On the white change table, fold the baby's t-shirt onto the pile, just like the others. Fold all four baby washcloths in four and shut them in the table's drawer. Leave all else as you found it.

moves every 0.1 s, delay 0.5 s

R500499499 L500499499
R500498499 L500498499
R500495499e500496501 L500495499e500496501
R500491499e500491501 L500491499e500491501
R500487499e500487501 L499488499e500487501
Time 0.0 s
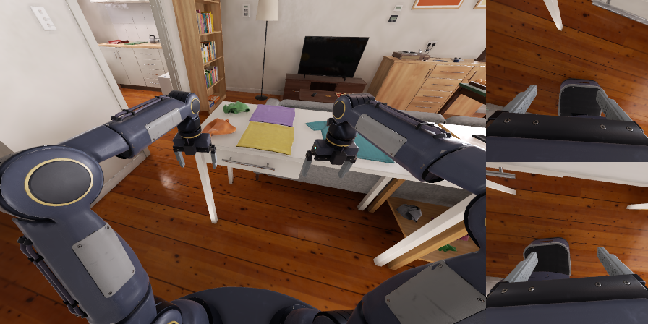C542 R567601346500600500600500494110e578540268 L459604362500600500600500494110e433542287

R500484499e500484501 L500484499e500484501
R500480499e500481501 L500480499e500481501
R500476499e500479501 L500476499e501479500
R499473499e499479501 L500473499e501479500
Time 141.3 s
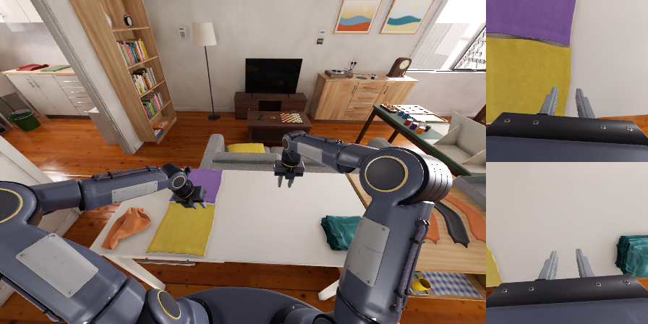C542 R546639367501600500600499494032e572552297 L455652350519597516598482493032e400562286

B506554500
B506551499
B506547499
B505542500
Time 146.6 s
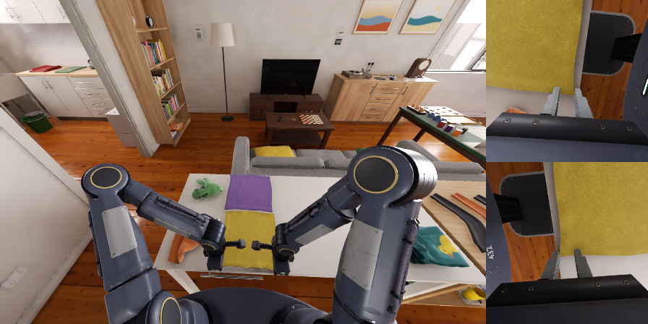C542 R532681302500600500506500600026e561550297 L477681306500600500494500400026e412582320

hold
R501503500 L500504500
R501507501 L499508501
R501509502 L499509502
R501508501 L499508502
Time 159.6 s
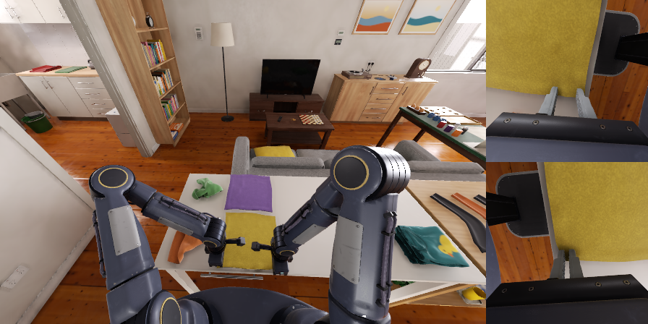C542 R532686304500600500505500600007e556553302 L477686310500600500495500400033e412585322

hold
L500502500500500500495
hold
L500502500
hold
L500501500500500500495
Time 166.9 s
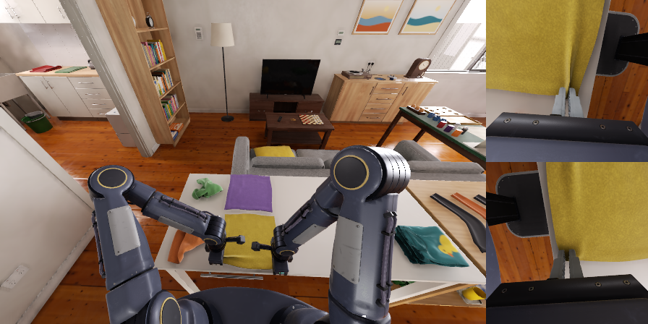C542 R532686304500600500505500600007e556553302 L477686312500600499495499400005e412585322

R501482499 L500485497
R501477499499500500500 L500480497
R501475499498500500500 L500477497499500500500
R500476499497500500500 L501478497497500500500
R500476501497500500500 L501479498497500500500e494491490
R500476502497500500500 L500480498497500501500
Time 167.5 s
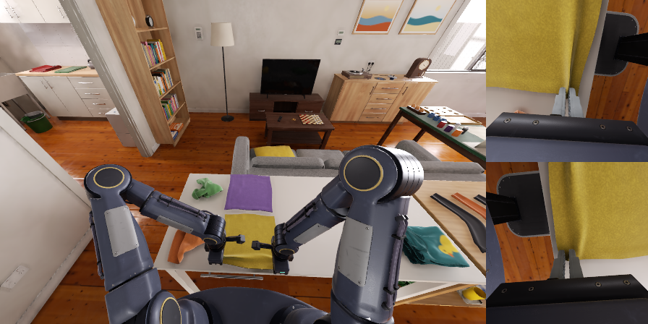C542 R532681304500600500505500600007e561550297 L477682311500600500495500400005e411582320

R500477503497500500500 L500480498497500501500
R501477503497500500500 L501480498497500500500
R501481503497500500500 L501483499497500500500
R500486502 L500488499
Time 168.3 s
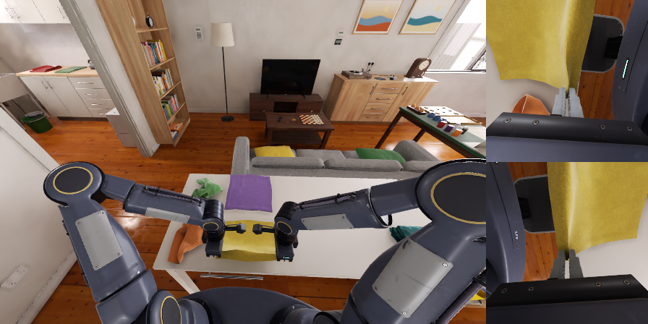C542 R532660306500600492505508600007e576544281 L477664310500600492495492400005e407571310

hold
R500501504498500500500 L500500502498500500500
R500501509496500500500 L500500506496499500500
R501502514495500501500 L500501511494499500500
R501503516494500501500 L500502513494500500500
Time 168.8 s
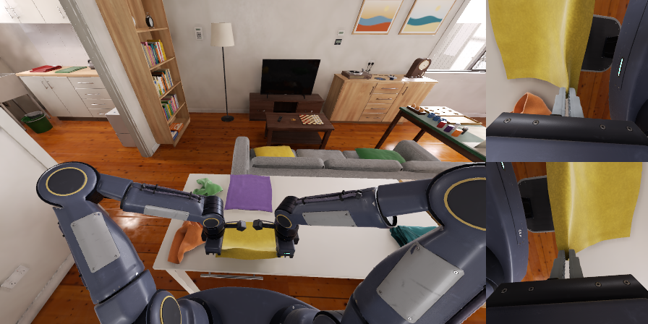C542 R532659306500600491505509599007e576544280 L477663310499600492495492400005e407571309

R501504517494500500500 L501504514494500500500
R501505517495500500500 L501506514494500501500e501517513
R501508516496500500500 L501508513495500501500e502518513
R501509516495500500500 L501509513496500500500
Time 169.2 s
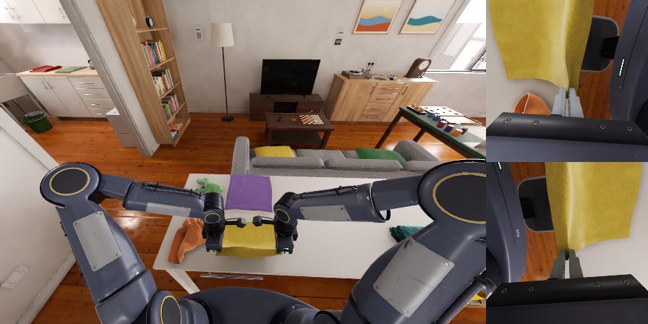C542 R533660311499599485505515599007e577546284 L477663313500599485495485401005e407573311

R501509516495500500500 L501509512496500500500
R501510516496500500500 L501509512495500501500
R501511516496500500495 L500509512495500501500
R501511515496500500500 L500509511496500500500
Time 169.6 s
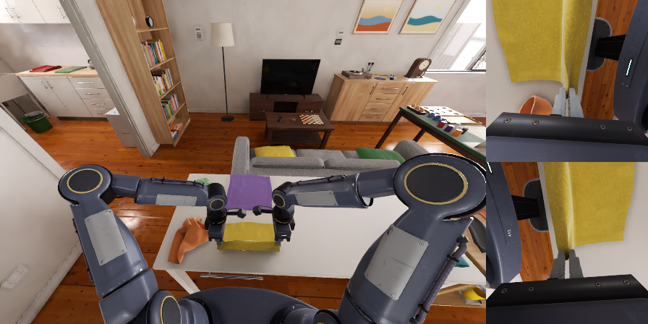C542 R533663318499597477505523597007e577551293 L477666320499597477495477403005e407580316

R501511515496500500500 L500510511497500500500
R501511515496500500500 L501510511497500500500
R501512514497500500500 L501509511496500500500
R501513513497500500500 L500510510496500501500
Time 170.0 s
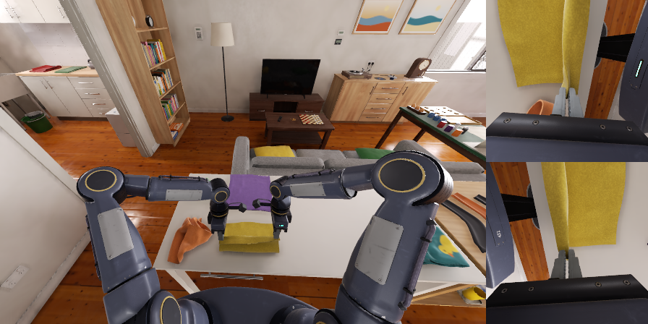C542 R533667325499595470505530595005e576558302 L478670325498595470496470405005e409586320

R501514513496500500500 L500511509496500501500
R501514512496500501500 L500511509496500500500
R501515511497500500500 L500511510497500500500
R501515510497500500500 L501511509497500500500
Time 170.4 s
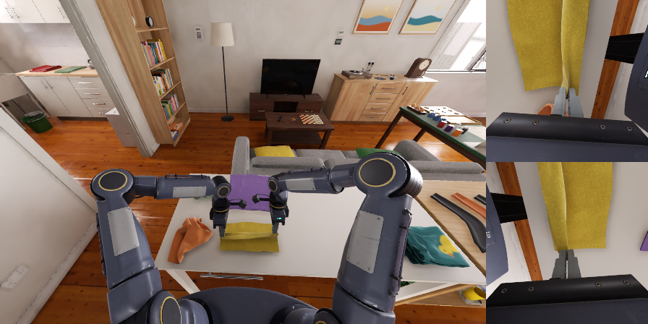C542 R534672332498593464505536593002e575565309 L478675330499593464496464407005e411592324

R501513508497499500500 L501509506497500500500e504515506
R501510506498500500500 L500507504
R500505502
L500501500500500501500
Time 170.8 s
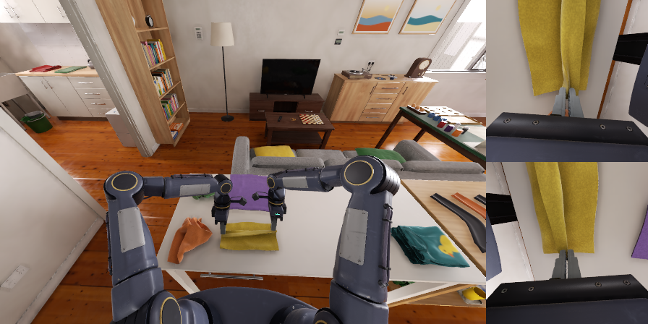C542 R534679337498591459505541591002e573573316 L478680335498591459496459409005e414597327

hold
hold
R500497500500500500523 L499497499500500500521
R501495501 L500495500
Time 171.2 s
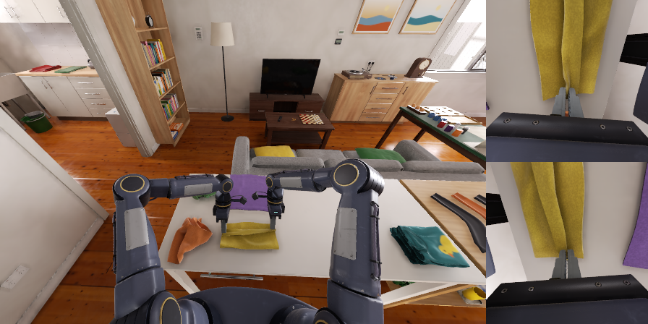C542 R534683340497590456505544590002e572579319 L478683337498590456496456410005e415601329

R501494502 L500494501
R501494502 L500494502
R499496502 L500496502
R499496502 L500496502
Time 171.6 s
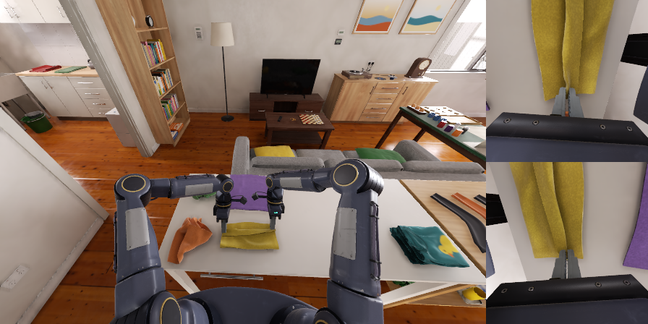C542 R534682341497590456505544590002e572579319 L478682337498590456496456410005e415601329

R500491504 L501491505
R501486506 L501485507
R501482508 L501482508
R500482507 L501482507
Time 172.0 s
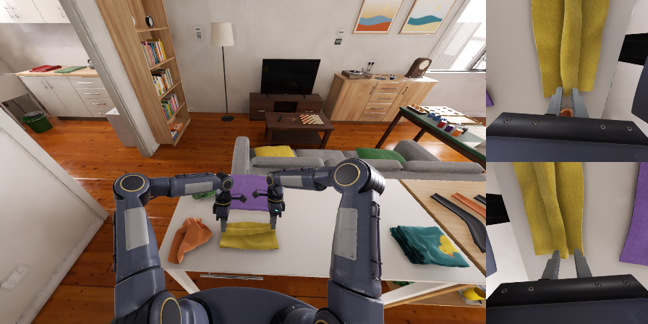C542 R534681342497590456505544590025e572578319 L478681338498590456496456410026e415600329

R500488504 L500488504
hold
R500499499 L500499499
hold
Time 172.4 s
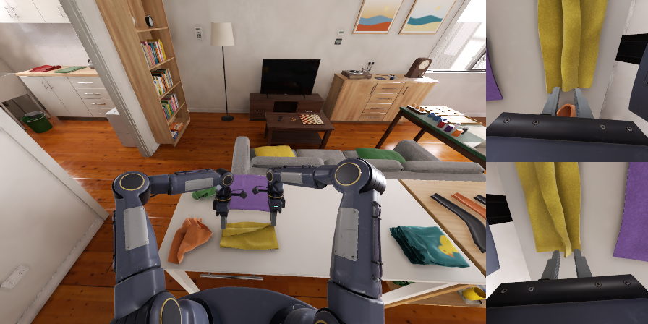C542 R534674345497590456505544590025e572576318 L479674342498590456496456410026e416597328

hold
hold
R501498505504500500503 L500498508504501500503
R501496512508499500509 L501497518508501499508e501499500
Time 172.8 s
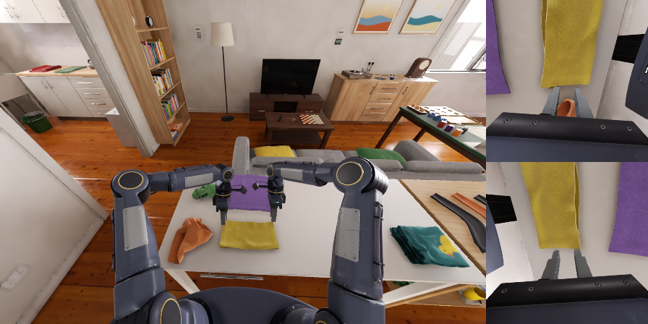C542 R534672346497590456505544590025e572575318 L479672343498590456496456410026e417596328

R501496519512499499500 L501497527512500499500e501498500
R501498523515500499507 L501498532514500499512e503496500
R500499526516500499500 L502499535516500499500e504495500
R501502527515500499500 L502502534516500499500e504497501
R501510527514500499500 L501510533515500500500e504503503
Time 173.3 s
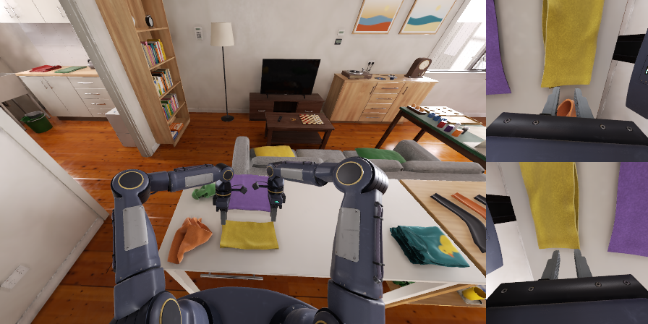C542 R535672349498592461504539592031e572574317 L479672347498592461495461408026e417595328

R501519526513500500500 L501519531513500500500
R501522522511500500500 L501522524510500499500
R501519515508500500500 L501519517508501499500
R500510507 L500511509505500500500
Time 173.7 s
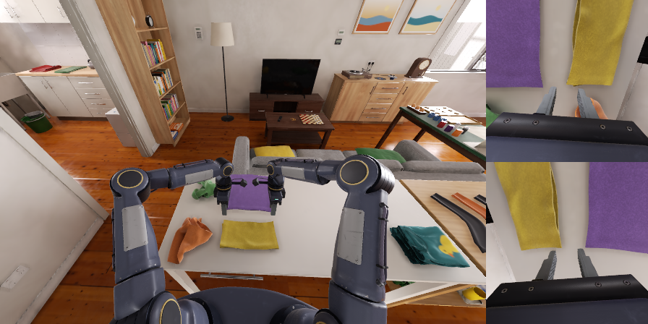C542 R535671358499598480505520598038e571571315 L479672360499598480495480402038e418593328

R500503502502500500500
hold
hold
hold
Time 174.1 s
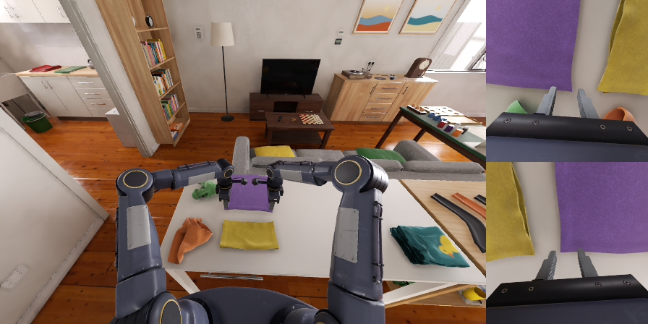C542 R535680370500600498505502600038e569574318 L480680373500600498494498400038e420597330

hold
R500503498 L501503499
R499507498 L501508499
R499509498 L500509499
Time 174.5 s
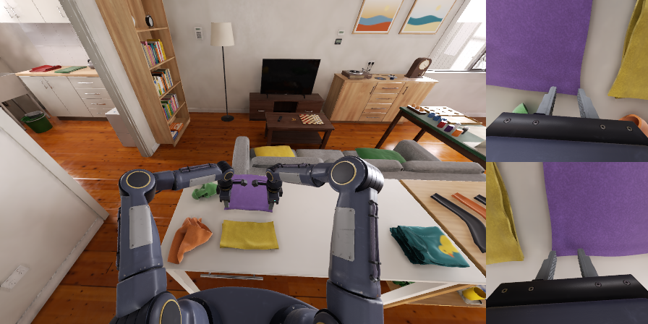C542 R535681371500600500505500600038e569575318 L480681374500600500495500400038e420597330

R500507499 L500508499
R500504499 L500505499
hold
hold
L500499499
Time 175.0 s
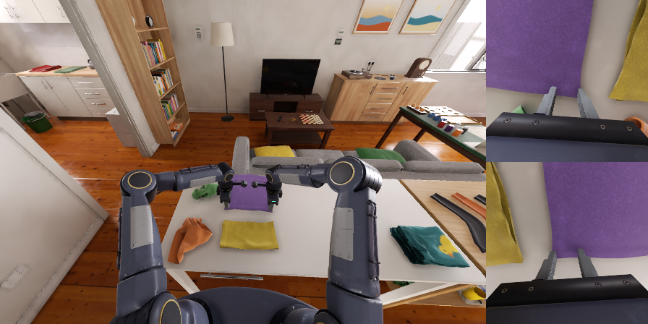C542 R535684370500600500505500600038e569576319 L480684374500600500495500400038e420599330

hold
R500500499 L500500499
R500502499 L500501499
R500503499 L500503499
R500503499 L500503499
hold
L500503499
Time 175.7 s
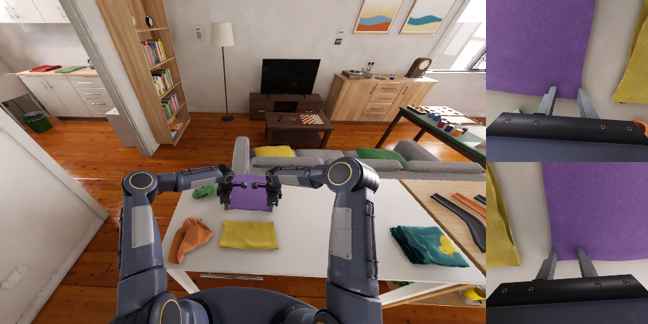C542 R535685370500600500505500600038e568577319 L480686374500600500495500400038e421600331

R500503499500500500495 L500503499500500500495
hold
hold
hold
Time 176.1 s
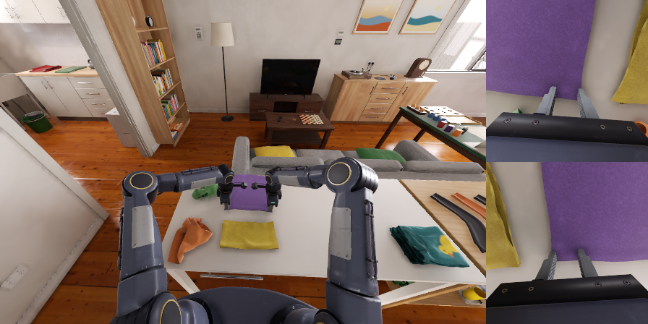C542 R535686371500600500505500600038e568577320 L480686374500600500495500400038e421600331

R500502499
hold
L500502499
hold
R500502498499500500494 L500502499500500500494
hold
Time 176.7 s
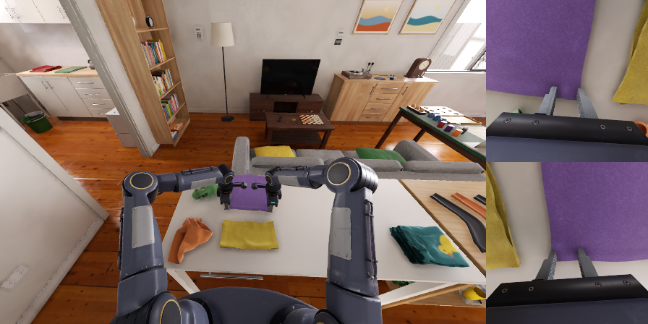C542 R535686371500600500505500600036e568577320 L480686374500600500495500400033e421600331

R500503498
L500503499
R500502499500500500495 L500503499500500500495
hold
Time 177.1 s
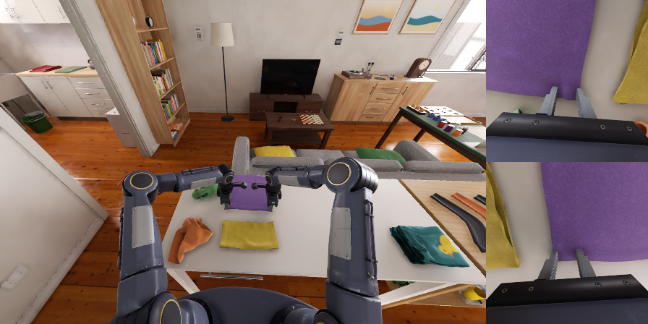C542 R535686371500600500505500600027e568577320 L480686374500600500495500400027e421600331

R501503499
L500502499
R501503499500500500495 L500502499499500500495
hold
L500503499
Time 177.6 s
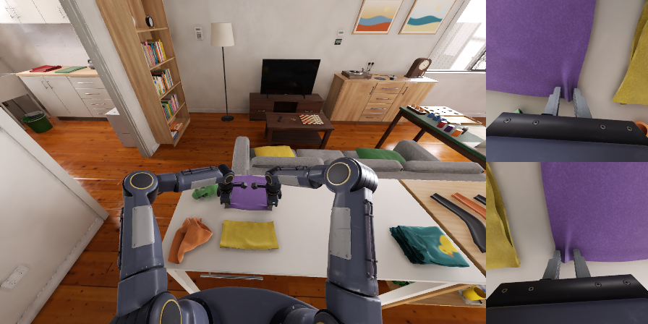C542 R535686371500600500505500600022e568577320 L480686374500600500495500400023e421600331

hold
R500502498500500499495 L500502499500500500494
R500502499
R501503499499500500500 L499503499
hold
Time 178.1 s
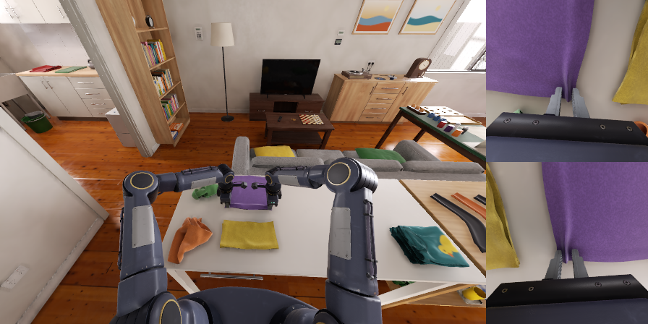C542 R535686371500600500505500600018e568577320 L480686374500600500495500400018e421600331

R501503499500500500494 L500502499500500500494
R501503499500500500494 L500502499500500500494
L500503500
hold
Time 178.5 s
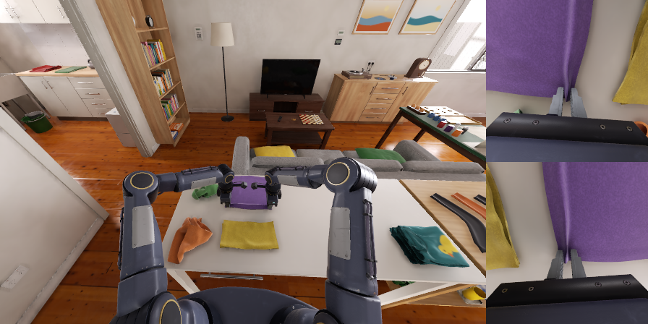C542 R535686371500600500505500600013e568578320 L480686374500600500495500400012e421600331

hold
hold
hold
hold
R500502499
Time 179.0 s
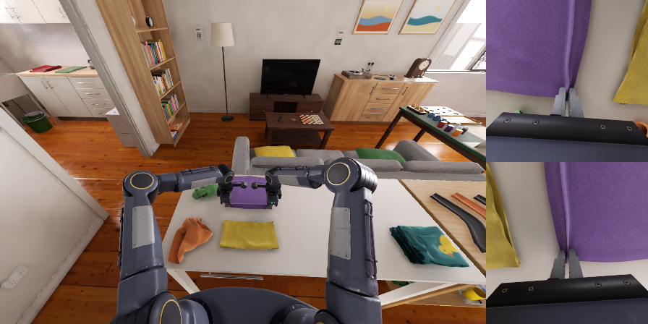C542 R535686371500600500505500600006e568578320 L480686375500600500495500400005e421600331

L499502500
R500503499
hold
hold
L500503499
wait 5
L499502500
hold
R501502499
L500503499
hold
R500503499
hold
L499502499
hold
L500503500
hold
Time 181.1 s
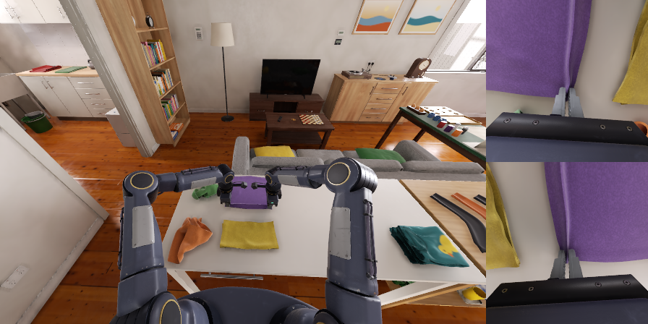C542 R535686371500600500505500600006e568578320 L480686374500600500495500400005e421600331

hold
hold
hold
hold
L499502499
hold
hold
R501502499
L500503499
hold
R500503499
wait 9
L499502500
R501503500
L500503500
hold
hold
hold
hold
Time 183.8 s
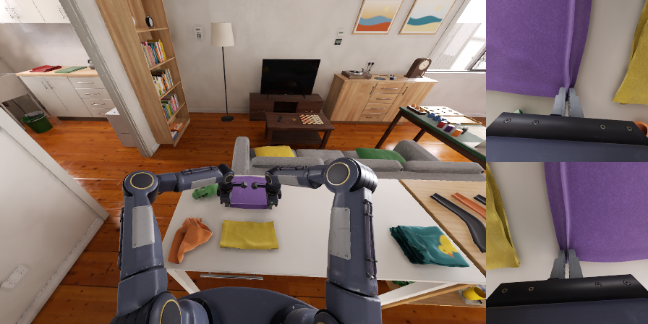C542 R535686371500600500505500600006e568578320 L480686375500600500495500400005e421600331

hold
R500497498 L499497498
R500492496 L499492496
R500486492 L500486492
R500481489 L500480489
R500479488 L499478488500500501500
R500481487499500500500 L499481487499500501500
R500482486498500500500 L500482486498500500500
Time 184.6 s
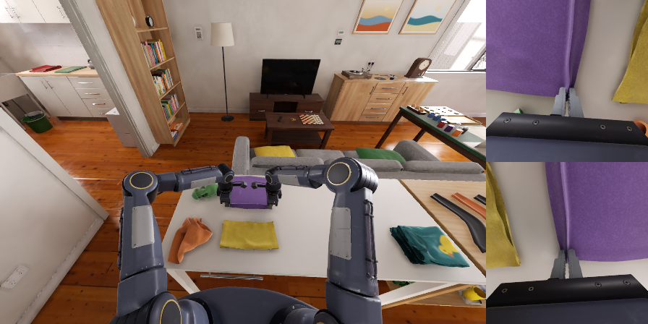C542 R535684370500600500505500600005e568576319 L480684373500600500495500400005e420599330

R500482485497500500500 L499482485497500500500e495493495
R499483484497500500500 L499483483497500500500
R499484483497500500500 L499484482497500500500
R500485481497500500500 L499484482497500501500
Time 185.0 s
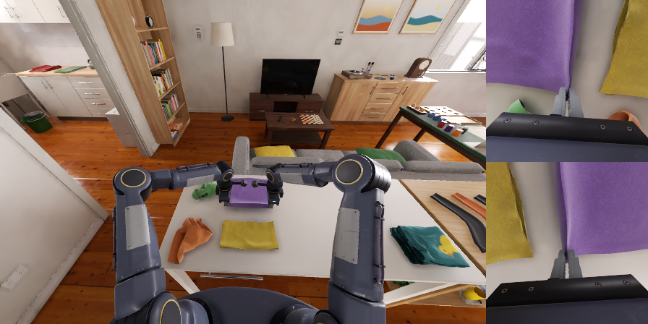C542 R535676366500600499505501600005e570570314 L480676369500600499495499400005e419592328

R500485481497500500500 L499486481497500501500
R499488483 L500488483
R499491486498500500500 L499491487498500500500
L499495493
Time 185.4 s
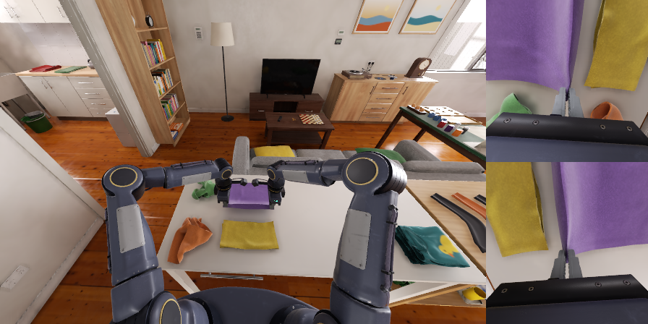C542 R534668358500600495505505600005e571564310 L480668361500600495495495400005e416587325

R500499498 L500499498
hold
hold
R501499503498501500500 L500500503498500500500
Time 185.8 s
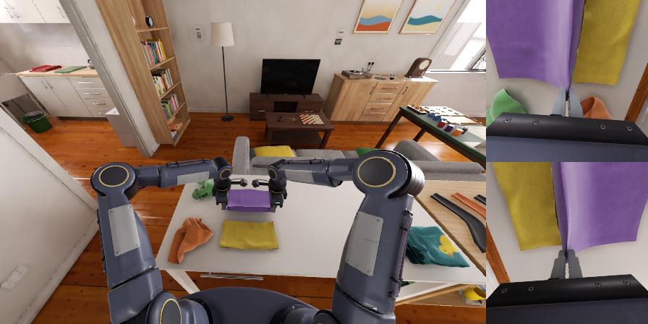C542 R534664352500600492505508600005e572560305 L479664356499600492495492400005e415583322

R501500508496501500500 L500500508496500500500
R502501514495500500500 L500501512495500500500
R502501517494500500500 L501501515495501500500
R502504517494500500500 L501504516494501501500
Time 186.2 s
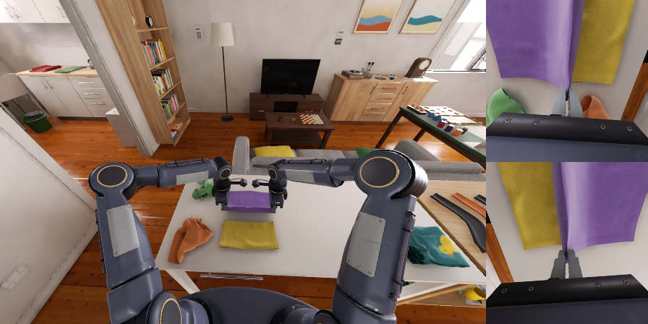C542 R534664352500600492505508600005e572560305 L479663355499600491495491400005e415583322

R502508516495500500500 L501508516494500501500e512520513
R502511515495500500500 L501511515495500500500
R501512515495500500500 L500512515496500500500
R501511515496500500500 L500511515496500501500
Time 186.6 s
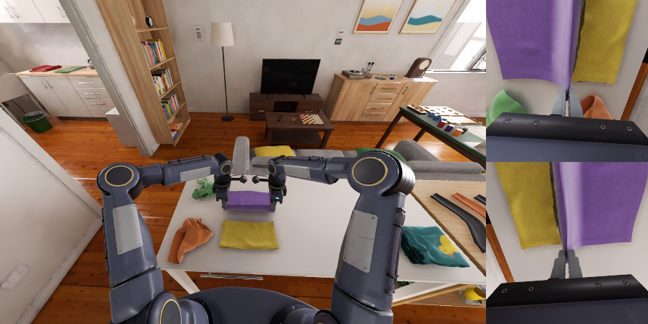C542 R534664358499599484506516599005e571565310 L479664361499599485494485401005e418587325

R501511515496500500500 L500511515496500501500
R502512515496500500500 L500511514496500501500
R502512514496500500500 L500512514496500500500
R502513514495500500500 L500513514496500500500
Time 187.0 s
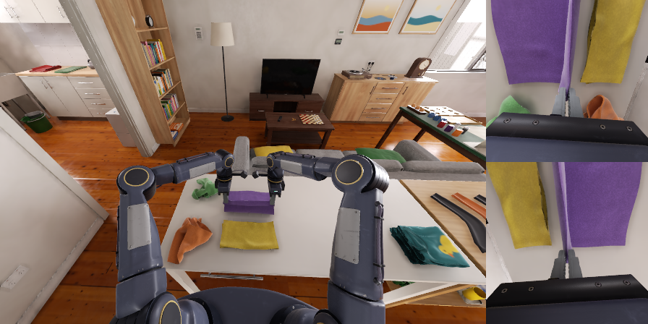C542 R535669366499597475505525597005e569574318 L480669369499597476494476403005e423595330

R501513513496500500500 L500513512496500501500
R501514512496500500500 L500514511496500501500
R501514511496500500500 L500514511496500501500
R501513509497500500500 L500512509496500501500
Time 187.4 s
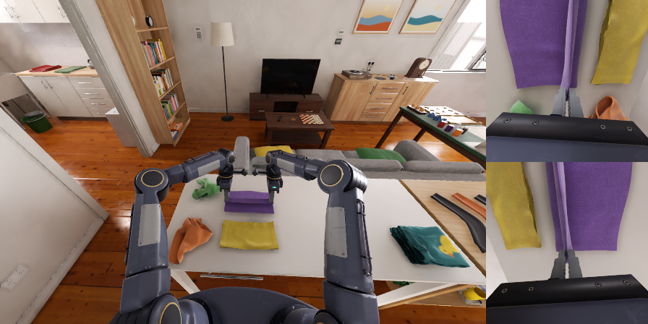C542 R536675373498595469505532595005e565585324 L480675375499595469494469405005e430602334

R501509505498500500500 L500509505
R501504501 L500505501499500500500
L499501499
hold
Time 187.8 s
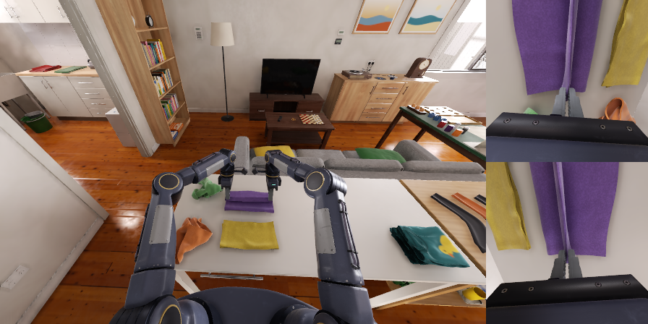C542 R536681379498593462505538592005e560598329 L480681381498593462495462408005e440610337

hold
R500497500500500500521 L499497499501500500521
R500495500 L499495500
R500494500 L500494501
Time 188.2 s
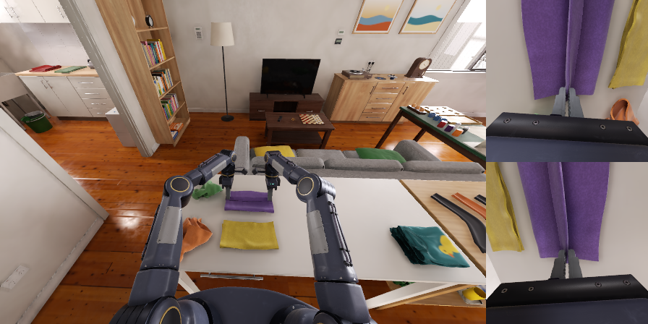C542 R536683380498592461505539592005e557603331 L480683382498592460495460408005e444613338

R501494500 L500494501
R500495500 L500495500
R500495500 L500495500
R500491501 L501490501
R500485502 L501485502
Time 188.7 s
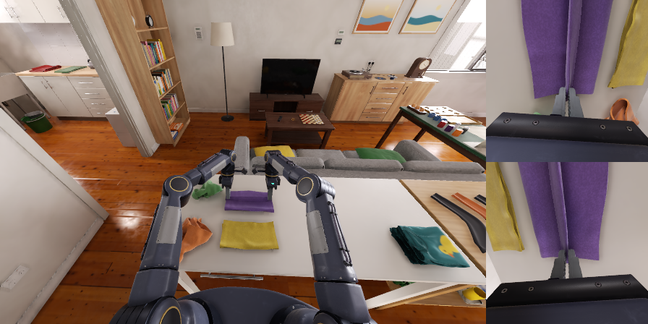C542 R536681380498592461505539592006e557603331 L480681382498592461495461408016e444612338

R500481502 L500481502
R500481501 L500481501
R500488500 L500488499
L500496499
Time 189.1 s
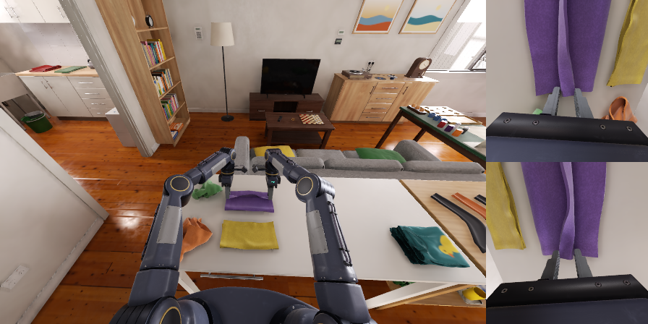C542 R536679381498592461505539592026e556603330 L480680383498592461495461408026e445611338

hold
hold
hold
hold
